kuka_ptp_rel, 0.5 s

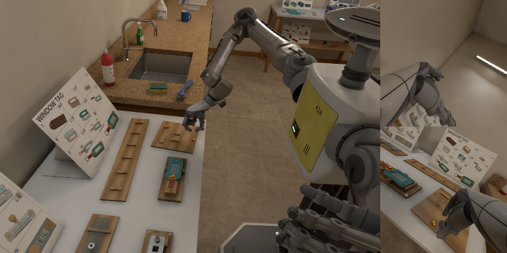R joints 79 88 -104 134 -146 39 -88, 454 -288 53, 0 18 -98, 100 6 1, 4, tips 17 36 122, 18 66 123, 7 47 80, -11 44 71. L joints 0 40 79 140 -97 69 -106, 340 426 492, 80 -60 3, -55 -75 -37, 104, tips 9 10 133, 25 -112 135, 7 -113 135, -11 -113 131. Torso joints 738. Base. Camera 508 642 765, -3 -80 -59, -100 -1 6

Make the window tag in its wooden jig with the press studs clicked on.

R: PTP_REL {A1 -5.39, A2 -4.21, A3 2.31, A4 -0.47, A5 -6.55, A6 3.39, A7 5.24}
L: PTP_REL {A1 -0.03, A2 -0.01, A3 0.10, A4 0.02, A5 0.09, A6 0.01, A7 0.01}
